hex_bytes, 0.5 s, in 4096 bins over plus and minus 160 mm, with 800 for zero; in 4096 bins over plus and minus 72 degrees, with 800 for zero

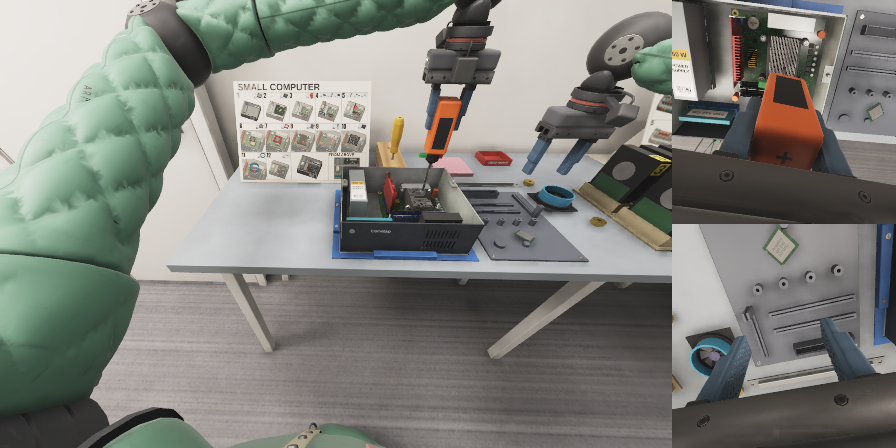R 466 241 453, 0 100 0, -100 0 3, 66. L 220 155 487, 1 100 -1, 99 -1 -15, 42. Base. Camera 394, 0 67 75, 100 1 0

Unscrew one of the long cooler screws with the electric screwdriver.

8007FC80280080080066397A62286D800800800B698008007FF
